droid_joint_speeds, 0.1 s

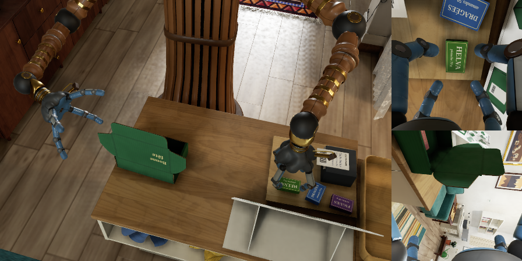R joints 70 45 -74 86 113 -65 -29, 749 -261 1025, 37 90 -25, 72 -11 69, 195, tips 0 -137 159, 138 0 162, 0 137 162, -138 0 161. L joints 57 81 -100 78 79 -80 -111, 749 485 932, 0 7 -100, 70 71 5, 90, tips 0 55 179, 55 0 179, 0 -55 179, -55 0 179. Torso joints 401. Base. Camera 1537 283 2119, -61 -11 -78, -19 98 1

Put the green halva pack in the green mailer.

[0.00, 0.00, 0.00, 0.00, 0.00, 0.00, 0.00, 0.00, 0.000, 0.000, 0.000, 0.000, 0.000, 0.000, 0.000, 0.000, 0.000, 0.000, 0.000, 0.000, 0.00, 0.00, 0.00, 0.00, 0.00, 0.00, 0.00, 0.54, 0.000, 0.000, 0.000, 0.000, 0.000, 0.000, 0.000, 0.000, 0.000, 0.000, 0.000, 0.000, 0.000, 0.000, 0.000, 0.00]
